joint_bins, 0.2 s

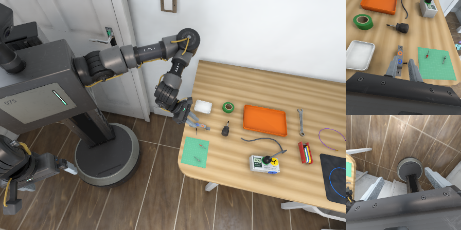R joints 153 -11 -132 90 -28 61 -157, 456 35 321, 0 0 -100, 0 -100 0, 110. L joints -20 95 -2 141 -84 -62 15, 343 593 54, 51 56 -66, 74 -68 0, 28. Torso joints 687. Camera 692 318 893, -45 19 -87, 40 92 0

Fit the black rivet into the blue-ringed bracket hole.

128 128 127 129 130 127 129 255 157 137 97 126 149 141 113 65 129
